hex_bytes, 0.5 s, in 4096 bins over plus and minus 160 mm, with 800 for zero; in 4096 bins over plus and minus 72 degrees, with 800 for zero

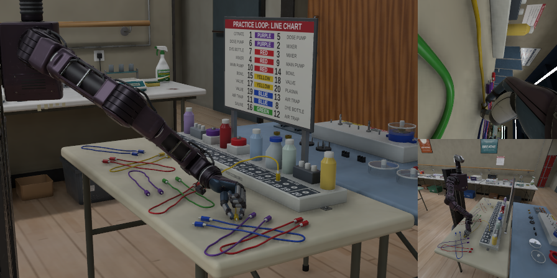R 67 516 1367, 8 64 -76, 99 -13 -1, 0, tips 9 31 104, 14 50 106, 5 37 57, -8 33 52, -17 33 47. Base. Camera 526, 0 22 97, 100 0 0

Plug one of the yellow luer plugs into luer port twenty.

76182F754800813804FFF8008008008008008008018027DE8027FE7E07F48057E0800800800
